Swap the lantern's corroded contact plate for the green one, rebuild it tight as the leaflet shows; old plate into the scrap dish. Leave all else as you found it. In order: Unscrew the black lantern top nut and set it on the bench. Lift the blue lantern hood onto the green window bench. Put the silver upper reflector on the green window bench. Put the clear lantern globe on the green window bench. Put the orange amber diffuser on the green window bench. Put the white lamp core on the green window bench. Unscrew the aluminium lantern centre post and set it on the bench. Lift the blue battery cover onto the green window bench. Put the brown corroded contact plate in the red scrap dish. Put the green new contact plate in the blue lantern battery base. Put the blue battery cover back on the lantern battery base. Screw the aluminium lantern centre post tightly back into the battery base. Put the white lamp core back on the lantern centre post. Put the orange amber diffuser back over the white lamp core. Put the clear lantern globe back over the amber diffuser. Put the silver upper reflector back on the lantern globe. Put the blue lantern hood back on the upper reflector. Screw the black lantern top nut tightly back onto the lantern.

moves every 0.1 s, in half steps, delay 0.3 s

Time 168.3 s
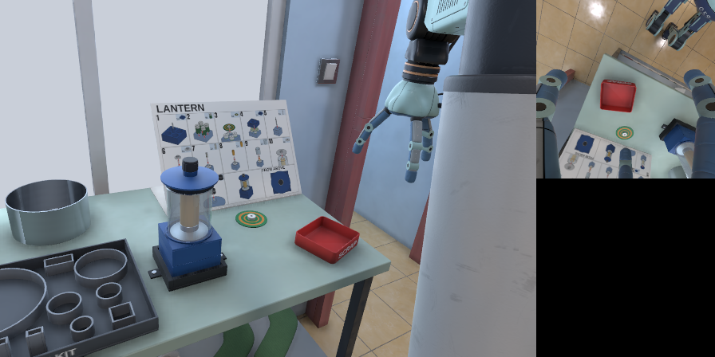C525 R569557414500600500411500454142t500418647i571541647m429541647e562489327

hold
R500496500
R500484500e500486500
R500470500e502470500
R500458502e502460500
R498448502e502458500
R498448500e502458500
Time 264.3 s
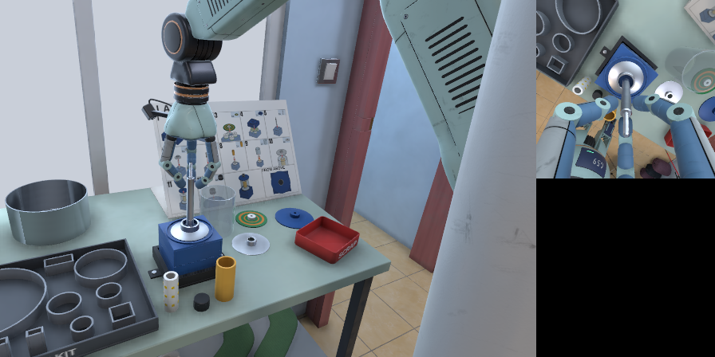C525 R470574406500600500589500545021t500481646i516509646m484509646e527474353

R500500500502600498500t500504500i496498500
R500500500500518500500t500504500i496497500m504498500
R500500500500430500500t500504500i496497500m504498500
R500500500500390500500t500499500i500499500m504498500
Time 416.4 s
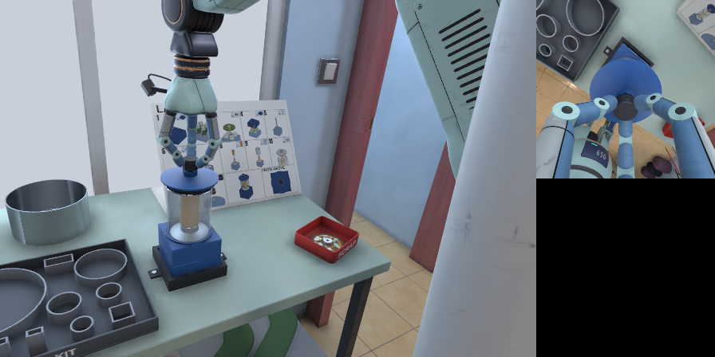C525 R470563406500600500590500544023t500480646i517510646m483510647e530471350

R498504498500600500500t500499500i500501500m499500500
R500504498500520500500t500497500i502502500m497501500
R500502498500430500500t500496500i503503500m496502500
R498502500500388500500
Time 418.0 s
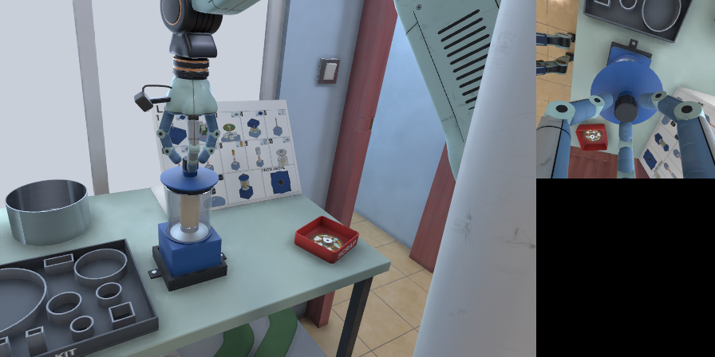C525 R470563405500600500441500581037t500474647i522513646m477514647e530472350

R500500500500382502500
R500500500500384500500
R500500500500382500500
R500500500500380500500
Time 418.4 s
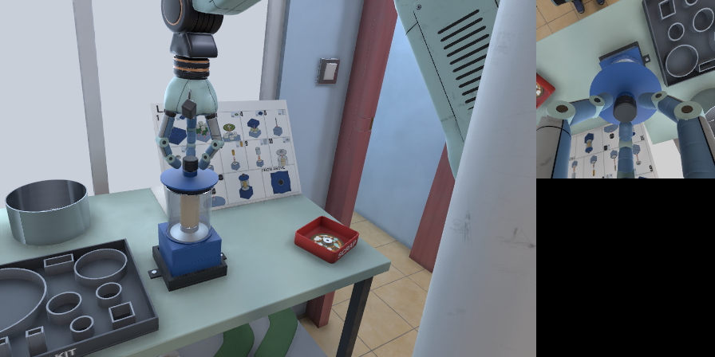C525 R470563405499600500401499516037t500474647i522513646m477514647e530472350

R500500500500380500500
R500500500500384500500
R500500498500382502500
R500500498500382502500
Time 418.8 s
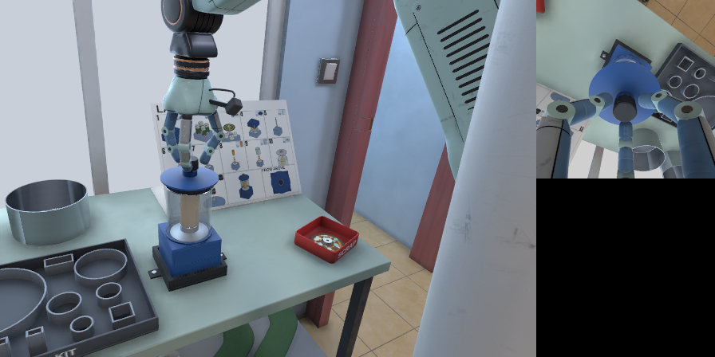C525 R470563405500600500426500433037t500474647i522513646m477513647e530472350

R500500500500382500500t500506500i496498501m505497500
R500500502500382500500i496498501
R500502500500392502500t500506500i496497500m505497500
R500500500500432502500t500501500i495496500m505497500
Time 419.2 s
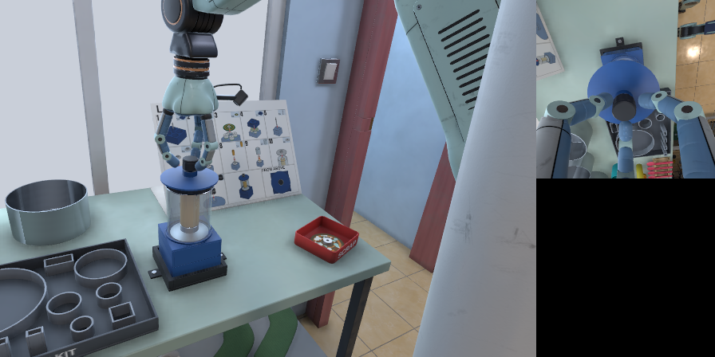C525 R470563405500600499507499400035t500475647i522513647m478513647e530472350

R500500498500474500500i497498499m505497499
Rt500503499i498499499m502499499
Rt500509497i492496496m507496496
R500500500500510500500t500514494i486492493m512493493
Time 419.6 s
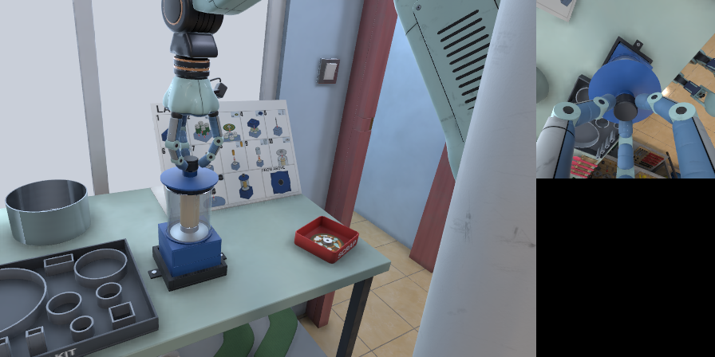C525 R470563405500600499557500418027t500477648i519510648m483510647e530472350

R500500500500550500500t500516493i482490490m516490491
R500498500500594500500
R500498498500614500500
R500498498500620498500i483491491
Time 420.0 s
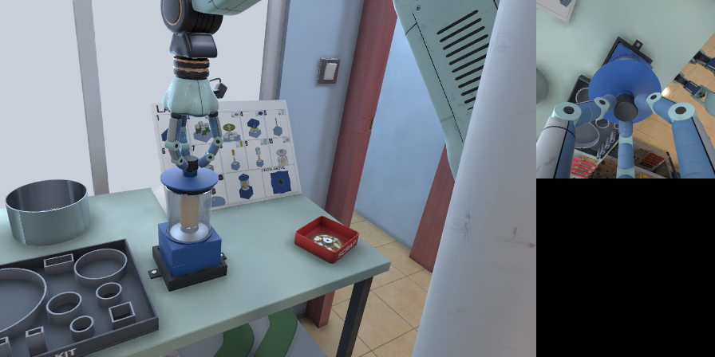C525 R470563406500600500542500409024t500480647i518510647m484510646e530472350

R500498498500616498500m516491491
R500498500500616500500
R500498498500620500500
R500498498500620500500
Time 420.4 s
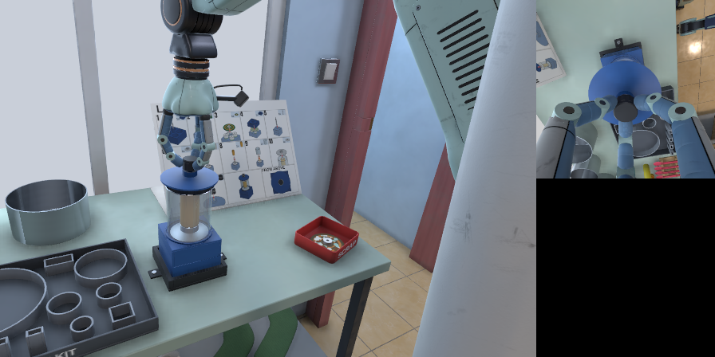C525 R470563406500600500448500415023t500480647i517510646m483510646e529472350

R500498498500616500500
R500498500500616500500
R500498500500616500500
R500498498500620500500
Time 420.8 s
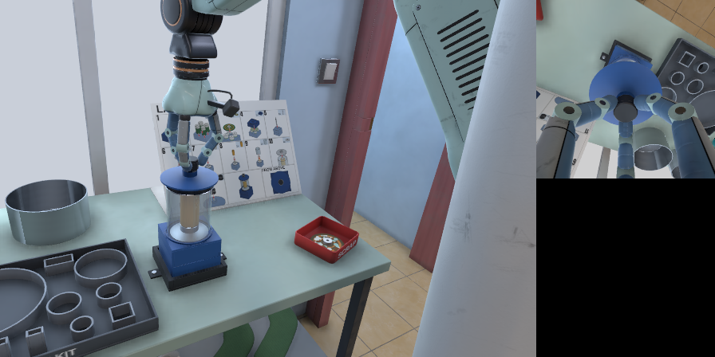C525 R470563406500600500402500478023t500480647i517510646m483510646e530472350

R500498498500620500500
R500498498500620500500
R500498500500620500500
R500498500500618500500
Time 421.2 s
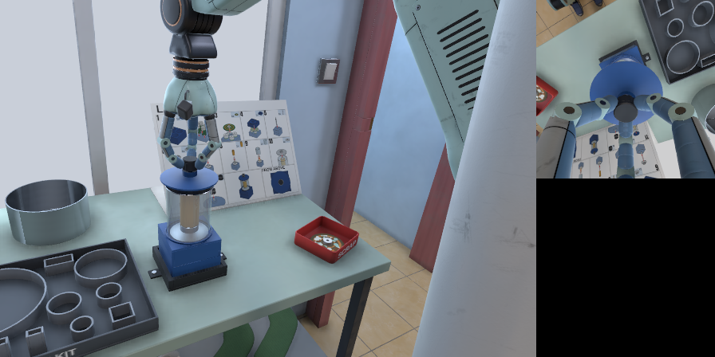C525 R470563406500600500421500561023t500481647i517510646m483510646e530472350

R500498500500616500500
R500498498500616500500
R500498498500618500500
R500498500500618500500
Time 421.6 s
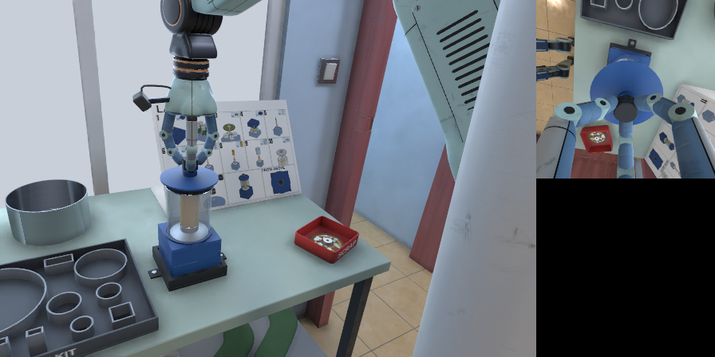C525 R470563406500600500511500599023t500481647i517510646m483510646e529472350

R500498500500618500500
R500498500500618498500
R500498500500618498500
R500498498500618500500t500510496i487493494m512492494
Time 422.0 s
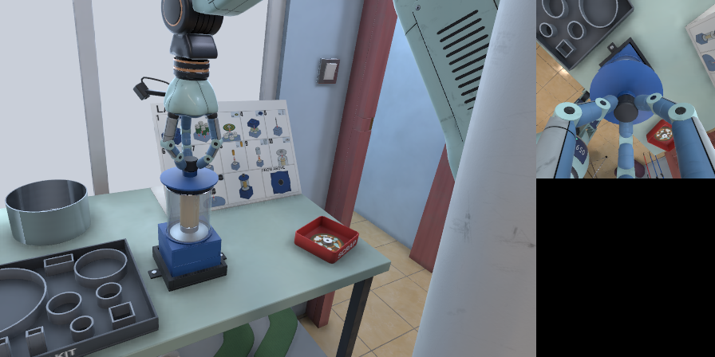C525 R470564406499600500578501562023t500481647i517510646m484510646e530472350

R502498498500616500500t500503499i496497498m504497498
R502498500500602498500t500499500i501500500m499501500
R500500500500520498500t500497500i502502500m497502500
R500500498500430500500t500496500i504503500m496503500
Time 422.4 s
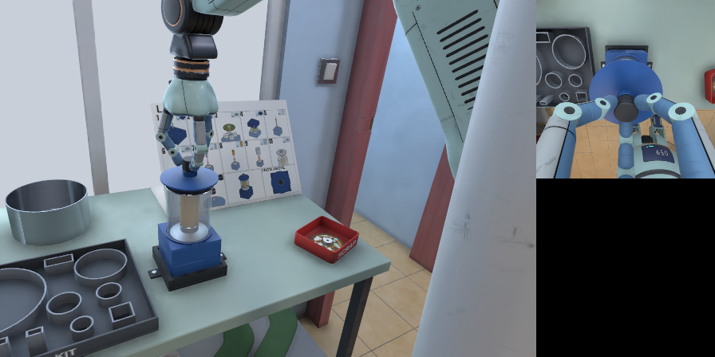C525 R470563406499600500595500469025t500479647i518510647m483510647e530472350

R500500498500390500500t500494500i505503500m495503500
R500500500500382500500t500496499i503502500m496502500
R500500500500380500500
R500500500500380502500m499500500
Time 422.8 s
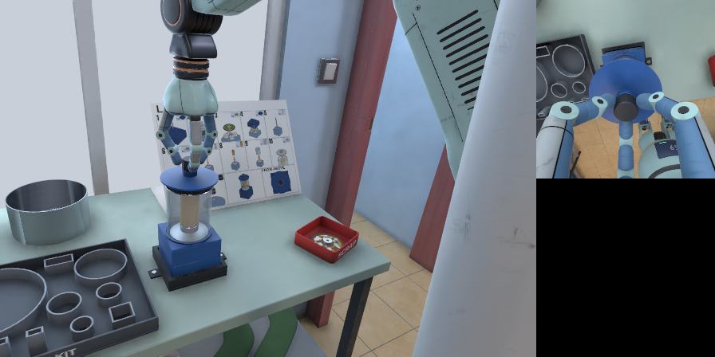C525 R470563405500600500600500505034t500475647i522513647m479513647e529472350

R500500500500382502500
R500500502500382500500
R500500500500382500500
R500500500500380500500
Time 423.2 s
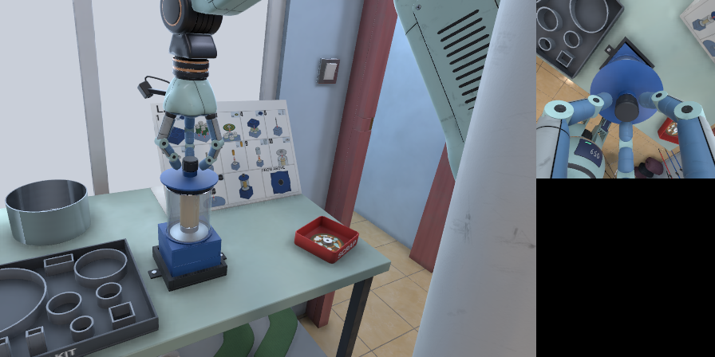C525 R470563405500600500557500582038t500473646i523514647m477513647e530472350

R500500500500382500500
R500500500500382500500
R500500500500382500500
R500500500500384500500
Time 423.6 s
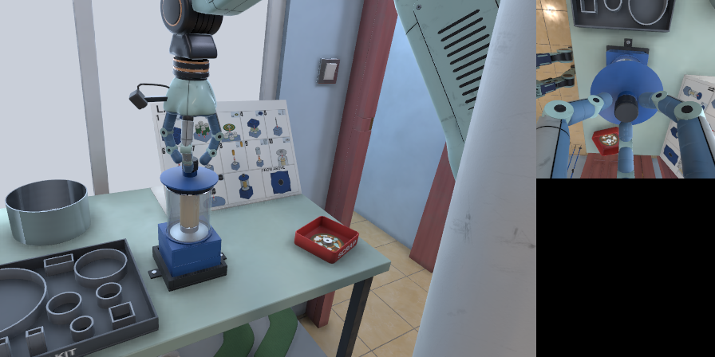C525 R470563405500600500471500596038t500473646i523514647m477513647e530472350

R500500500500380500500
R500500500500384500500
R500500500500380500500
R500500500500384500500
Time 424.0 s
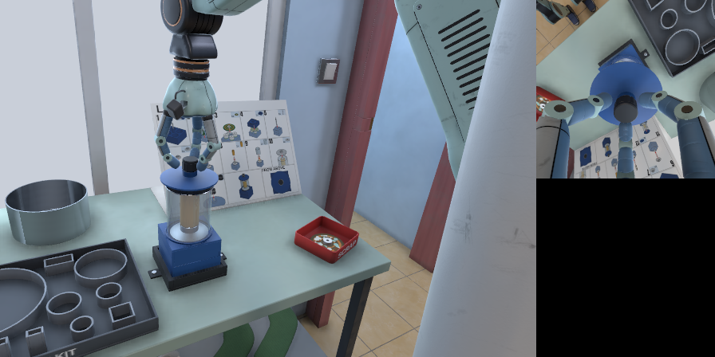C525 R470563405500600500408500538038t500473646i523514647m477513647e530472350

R500500500500382500500
R500500500500384500500
R500500500500380500500
R500500500500380500500
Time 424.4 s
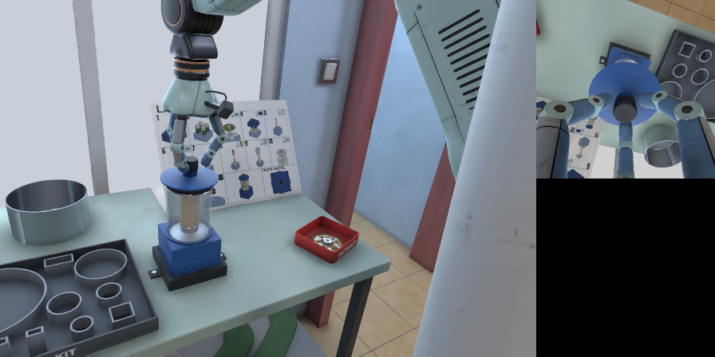C525 R470563405500600500413500452038t500473646i523514647m477513647e530472350

R500500500500380500500
R500500500500380500500t500504501i496497500m504497500
R500500500500382500500
R500500500500390500500t500504500i495497500m505497500
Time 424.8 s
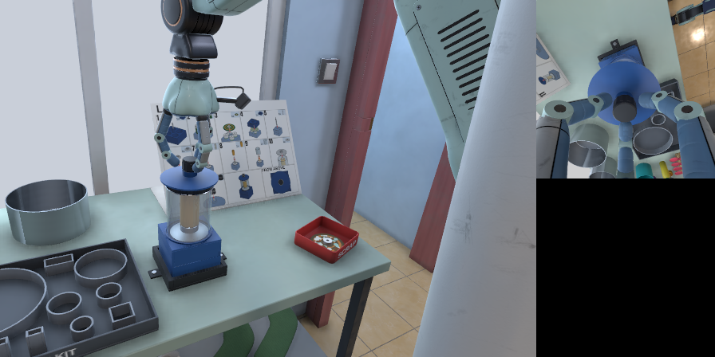C525 R470563405500600500485500401038t500473646i523514647m477513647e530472350

R500500500500432500500t500506500i495497500m505498500
Rt500506500i495497500m505498500
Rt500501500i499500500m505497500
R500500500500500500500t500505498i494496497m506496497
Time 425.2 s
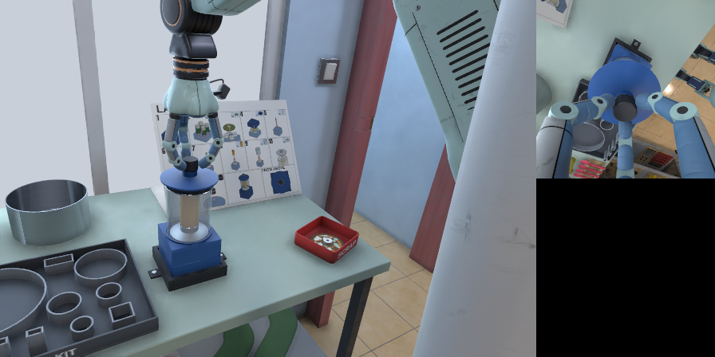C525 R470563406500600500556500417027t500478647i518510647m482510647e529472350

Rt500510495i487492493m512493493
R500500500500508500500t500511495
R500500500500550500500
R500498500500594500500
R502498500500614500500i487493493m512493493
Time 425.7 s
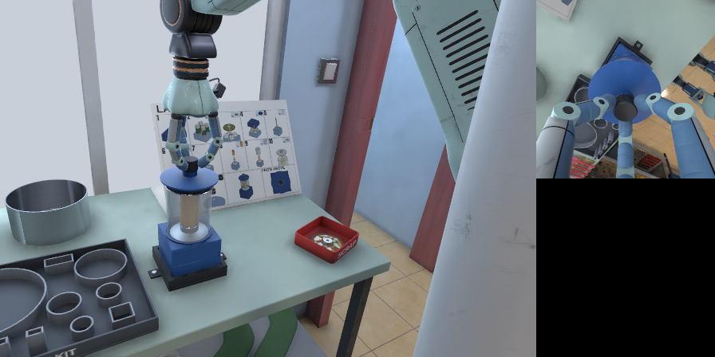C525 R470563406500600500554500416024t500479647i517510647m483510647e529472350

R502498500500618500500t500512495i485492492m514492493
R500498500500618500500t500513494i484491491m516491491
R500498500500618500500i484490491
R500498498500618500500
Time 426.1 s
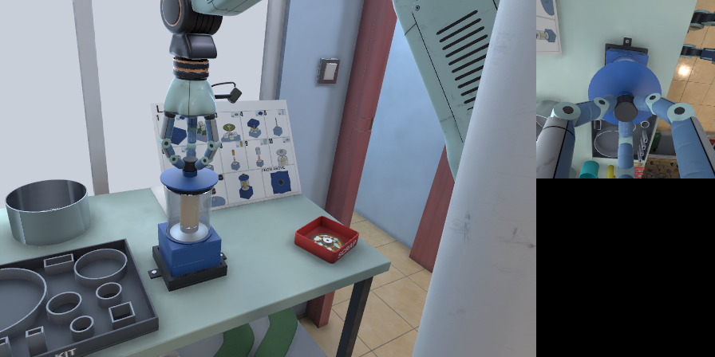C525 R470564406500600500489500401024t500479647i517510646m483510646e530472350

R500498498500620500500m516490491
R500498500500618500500
R500498500500618500500
R502498500500616500500
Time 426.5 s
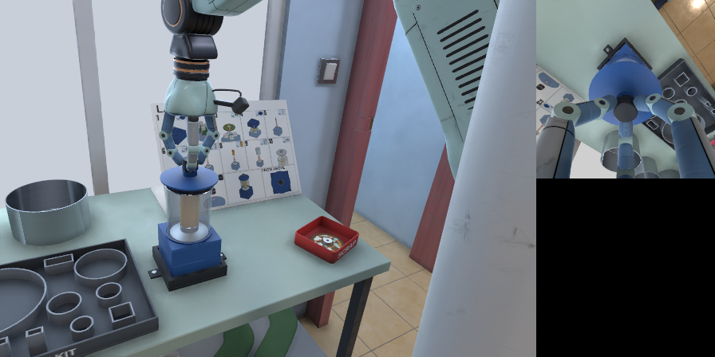C525 R470564406500600500410500456023t500480646i517510646m483510646e530472350

R500498498498618500500
R500498498498620500500
R500498500500618500500
R500498500500616500500
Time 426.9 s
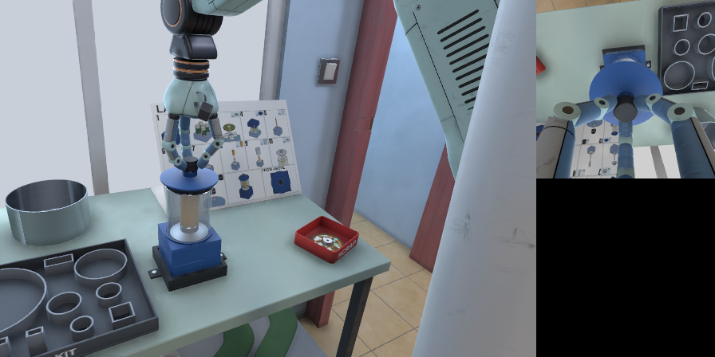C525 R470564406500600500405500533023t500480646i517510646m483510646e530472350

R500498498500616500500
R502498498500618500500
R500498500500618500500
R500498500500616500500
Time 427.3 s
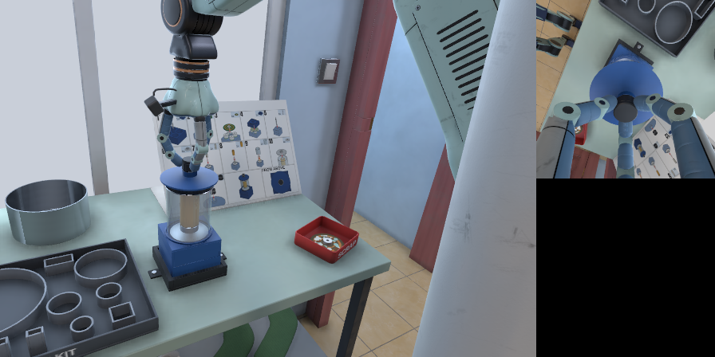C525 R470564406500600500466500594023t500480646i516510646m483510646e530472350

R500498498500618500500
R500498498500620500500
R500498500500618500500
R500498500500618500500
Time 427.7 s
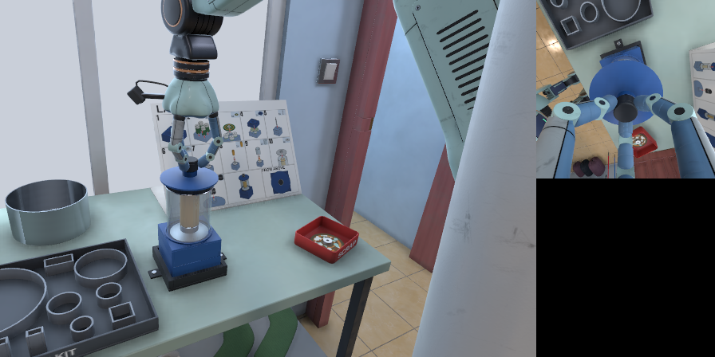C525 R470564406500600500562500579023t500480646i517510646m483510646e530472350

R500498498500618498500t500510496i488492494m512493494
R500498498500620498500t500503499i496497498m504497498
R500498500500602500500t500499500i501501500m499501500
R502500500500520500500t500497500i502502500m497501500
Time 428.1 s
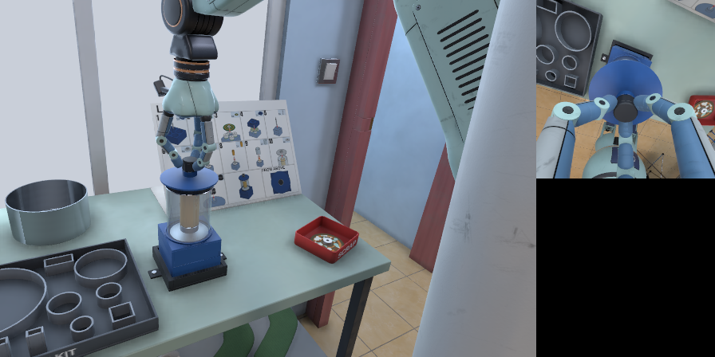C525 R470564406500600500599500512023t500480646i517510646m483510646e529472350

R500500500500432500500t500495500i504503500m496502500
R500500500500390500500t500495500i505503500m495503500
R500500500500382500500t500497500i504502500
R500500500500382500500
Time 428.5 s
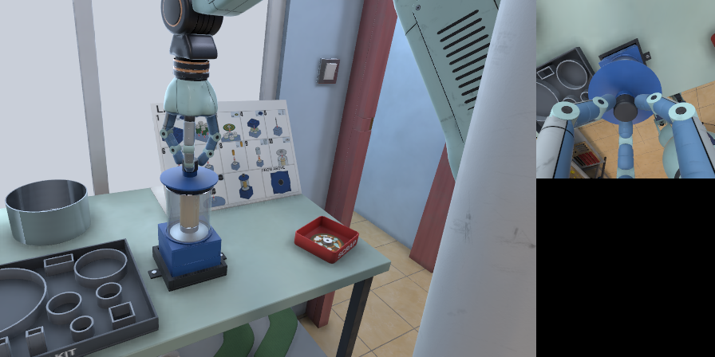C525 R470564405500600500597500474028t500477647i519511647m481511647e529472350

R500500500500382502500i501500500
R500500500500380502500
R500500500500384500500
R500500500500382500500
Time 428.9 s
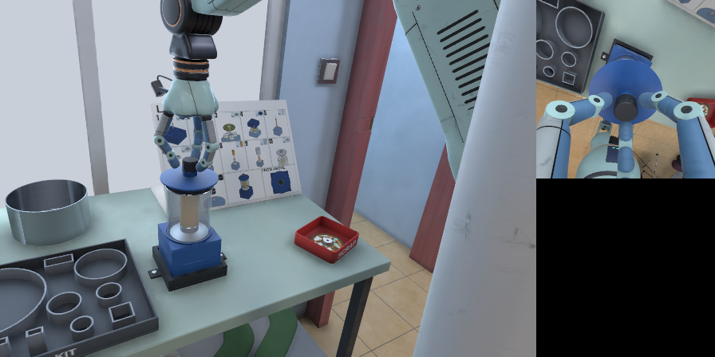C525 R470564405500600500581500559037t500473647i523514647m477513647e530472350

R500500500500382500500
R500500500500382500500
R500500500500380500500
R500500500500382500500
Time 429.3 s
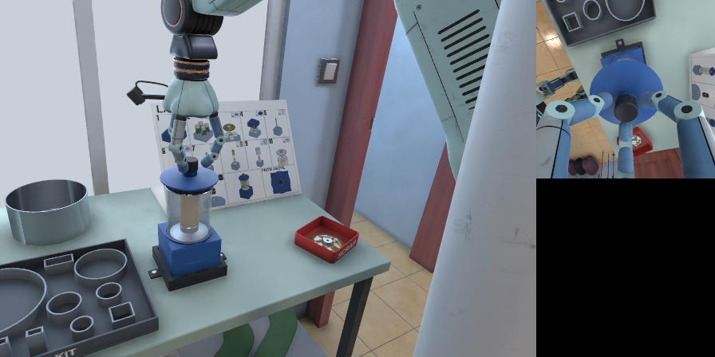C525 R470564405500600500494500600038t500473647i523513647m477513647e530472350

R500500500500384500500
R500500500500380500500
R500500500500382500500
R500500500500382500500
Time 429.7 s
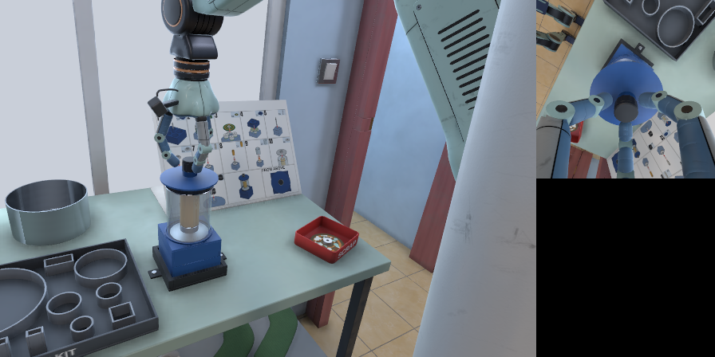C525 R470564405500600500425500566038t500473647i523513647m477513647e530472350

R500500500500382500500
R500500500500382500500
R500500500500382500500
R500500500500382500500
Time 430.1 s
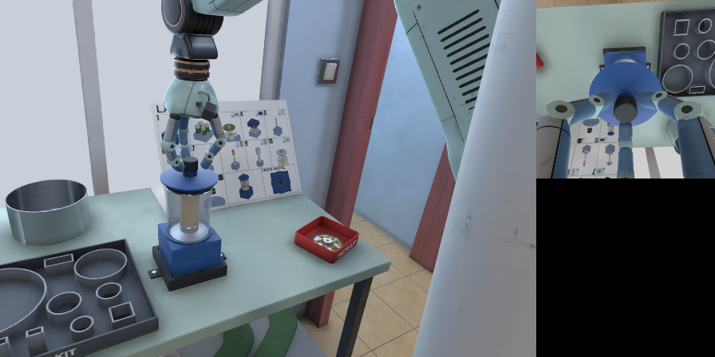C525 R470564405500600500402500482038t500473647i523513647m477513647e530472350

R500500500500380500500
R500500500500382502500
R500500500500382502500t500506500i495497500m505497500
R500500500500382500500
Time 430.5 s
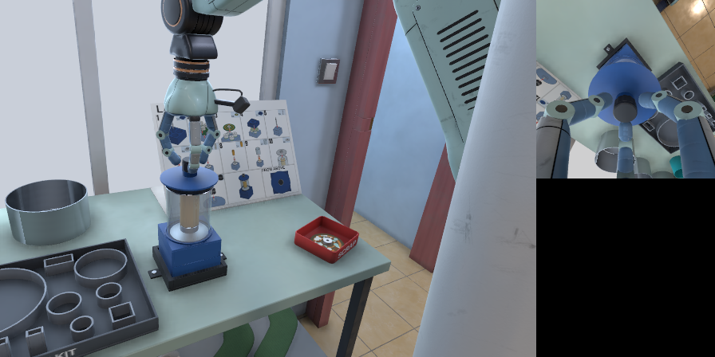C525 R470564405500600500452500412038t500473647i523513647m477513647e529472350

R500500500500390500500t500506500i495497500
R500500500500430500500t500501500i495497500m505497500
R500500500500474500500i495497500m505497500
Rt500503499i497498499m503499499
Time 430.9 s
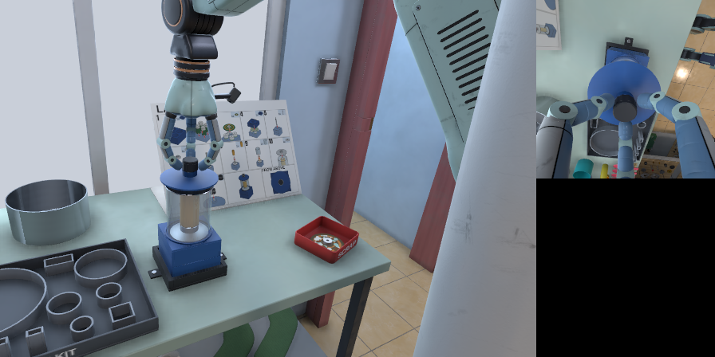C525 R470564406500600500538500407029t500478647i519511647m480511647e529472350

Rt500508497i492496496m508496496
R500500500500510500500t500513495i487493493m513494493
R500500500500550500500t500513494i485491491m515492491
R500498498502594500500m515492492
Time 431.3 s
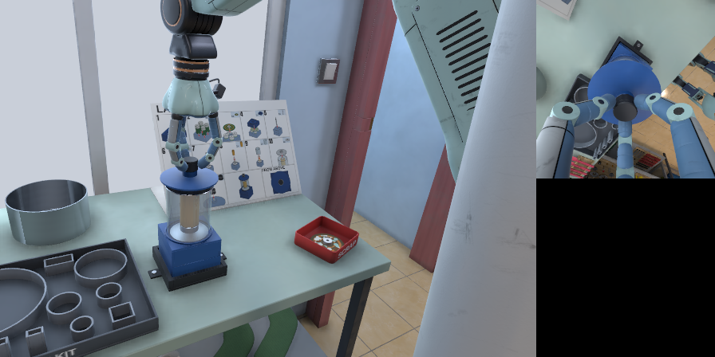C525 R470564405500600500557500418026t500478647i518510648m482510647e529472350

R500498498502614500500t500510496i487492493m513493494
R500498498500616500500t500512495i485492492m514493493
R502498500500620500500t500513494i483491491m515492492
R500498500500618500500m516492492
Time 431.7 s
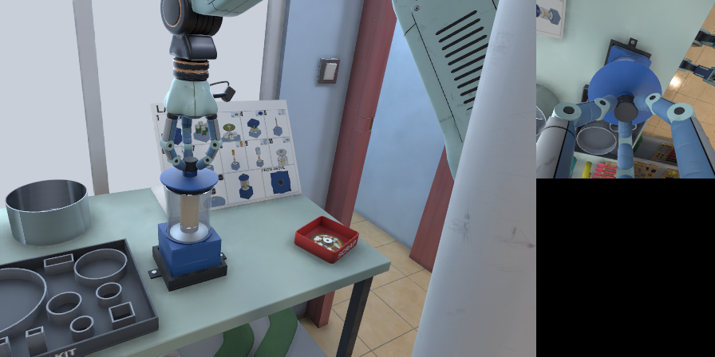C525 R470564405500600500501500400023t500480646i517509647m483509646e530472350

R500498498500618500500
R500498498498618500500
R500498498498618500500
R500498500500618500500
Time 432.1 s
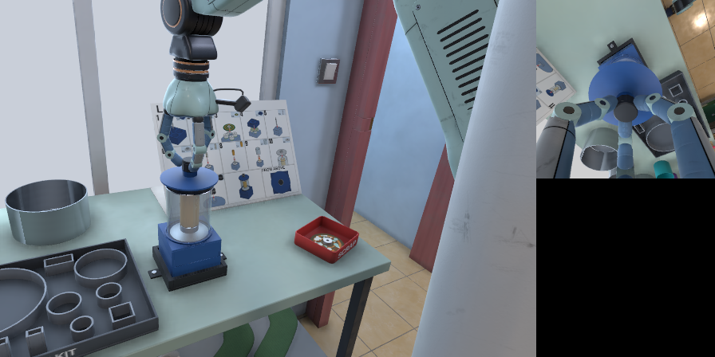C525 R470564406500600501422500438023t500480646i517510647m483509646e530472350

R500498498500616500500
R500498498500618500500
R500498498500618500500
R500498498498620500500
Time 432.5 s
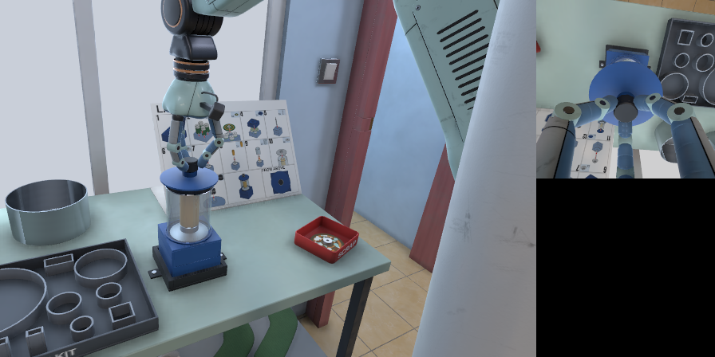C525 R470564406500600500401500511023t500481646i517510647m483509646e530472350

R500498500498620500500
R500498500500620500500
R500498498500616500500
R500498498500618500500
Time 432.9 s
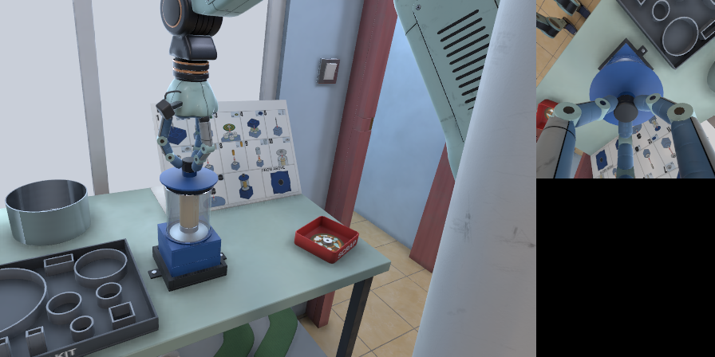C525 R470564405500600500447500585023t500481646i517510647m483510646e529472350

R500498500500618500500
R500498500500618500500
R500498500500620500500
R500498500500620500500
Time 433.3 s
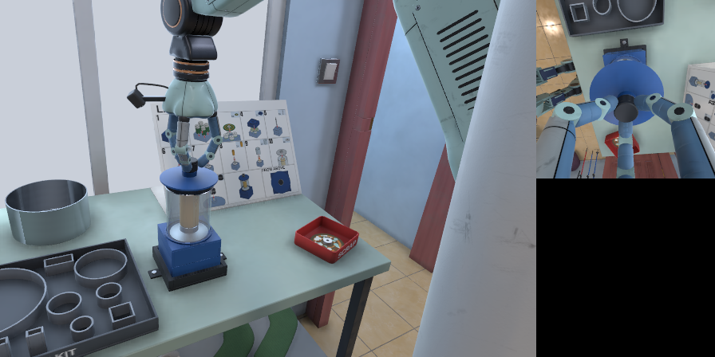C525 R470564405500600500532500595023t500481646i517510647m483510646e529472350

R500498500500620500500
R500498500500616500500t500509496i487492493m512494494
R500498500500616500500t500503499i496497498m504498498
R502498500500602500500t500499500i501501500m499500500
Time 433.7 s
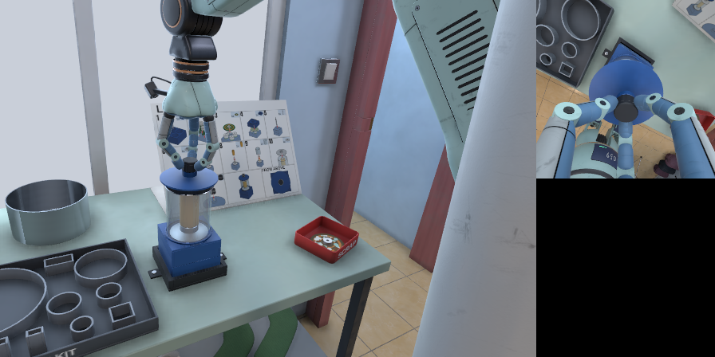C525 R470564405500600500598500522023t500481646i517510647m483510646e529472350

R502498500500520500500t500497500i502502500m497501500
R500500500500430500500t500495500i504503500m496502500
R500500500502388500500t500494500i505503500m495504500
R500500500502384500500t500496500m497503500
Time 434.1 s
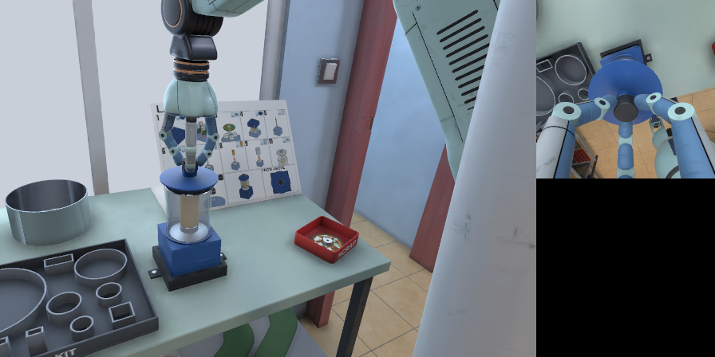C525 R470564405499600500592501460026t500479647i518510647m481510647e530472350

R500500500500380500500i502501500
R500500500500382500500
R500500500500382500500
R500500500500382500500
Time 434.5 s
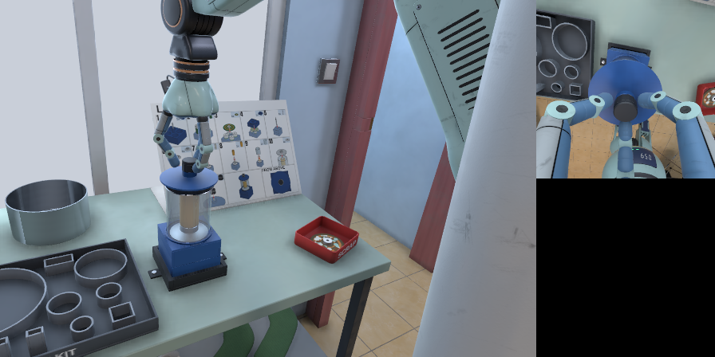C525 R470564405500600500587500549038t500473647i523514647m477513647e530472350

R500500500500380500500
R500500500500382500500
R500500500500384500500
R500500500500382500500
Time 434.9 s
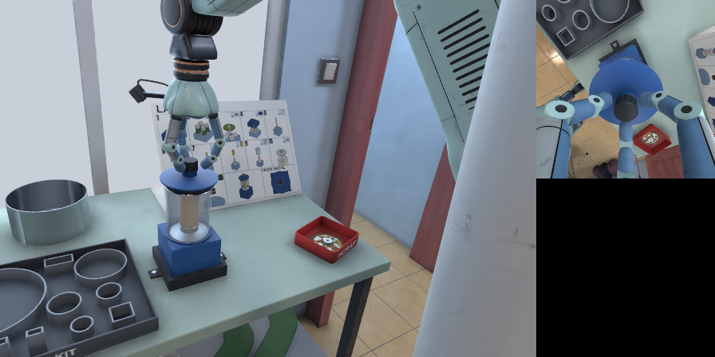C525 R470564405500600500526500596038t500473647i523514647m477514647e530472350

R500500500500380500500
R500500500500382500500
R500500500500384500500
R500500500500382500500
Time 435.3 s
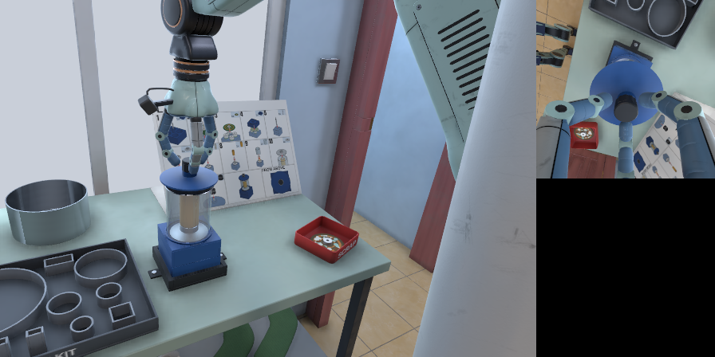C525 R470564405500600500441499581038t500473647i523514647m477514647e530472350

R500500500500382500500
R500500500500384500500
R500500500500380500500
R500500500500382500500
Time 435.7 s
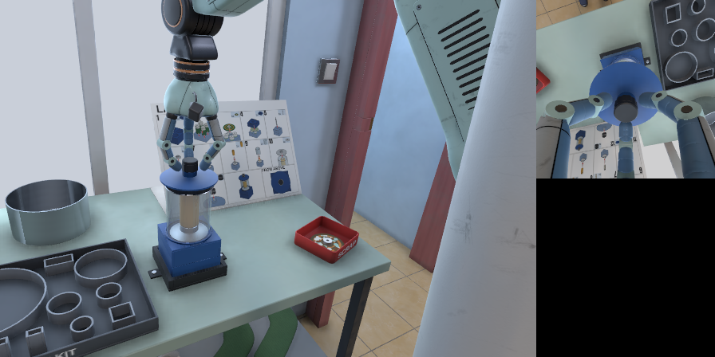C525 R470564405499600500400499505038t500473647i523514647m477514647e530472350

R500500500502382500500
R500500500502382500500
R500500500500382500500
R500500500500380500500t500505500i495497500m504497500
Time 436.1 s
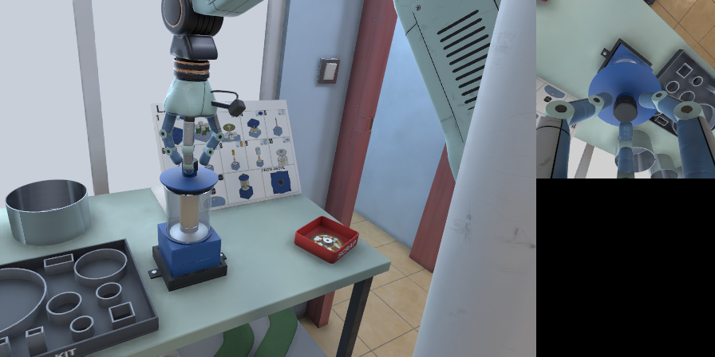C525 R470564405500600500434500425038t500473647i523514647m477514647e530472350

R500500500500380500500
R500500500500392500500t500505500i495497500m504497500
R500500500500434500500t500505500i495497500m504497500
R500500500500476500500t500505500i495497500m505498500
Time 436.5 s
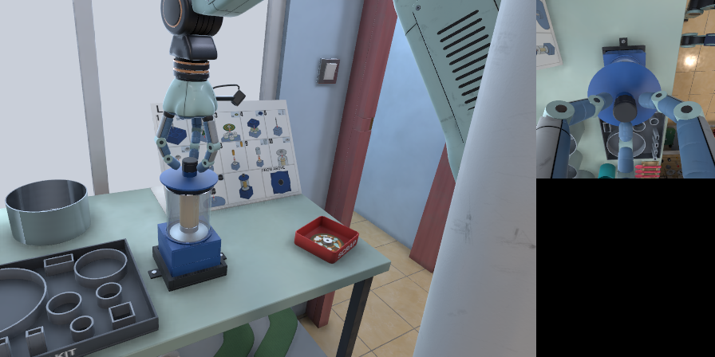C525 R470564405500600500518500402033t500475647i521513647m479513647e529472350

Rt500501499i498499499m501500499
R500500500500508500500t500506497i492495496m507496496
R500500500500550500500t500511495i487492492m513492493
R500500500500594500500t500514494i483490490m517490491
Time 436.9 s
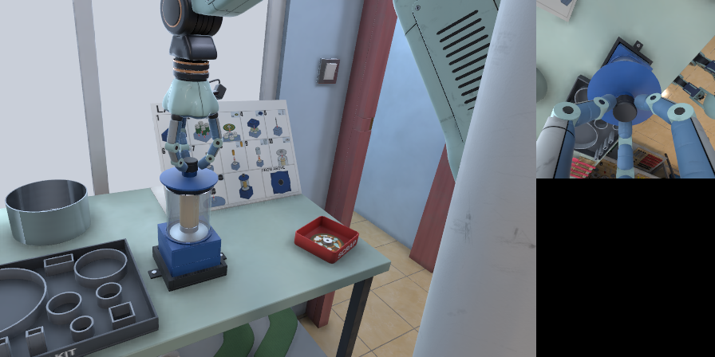C525 R470564405500600500556500417026t500479648i517511648m482510647e529472350

R500500500500614500500
R500498500500616500500m515490492
R500498500500618500500
R500498500500618500500
